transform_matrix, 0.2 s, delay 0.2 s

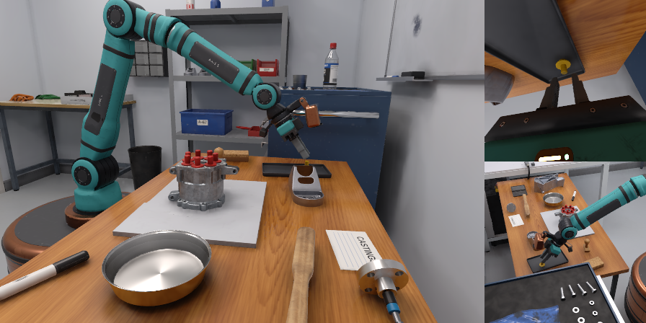R 889 -89 57, 59 -7 -80, 11 99 0, 25. Camera 834 -1044 287, -15 95 -27, 99 16 1
matrix: -0.800 0.107 0.591 0.889 0.084 0.994 -0.066 -0.089 -0.595 -0.003 -0.804 0.057; gripper: 0.025

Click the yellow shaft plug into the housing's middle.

matrix: -0.796 0.107 0.596 0.894 0.084 0.994 -0.066 -0.090 -0.599 -0.003 -0.800 0.033; gripper: 0.000
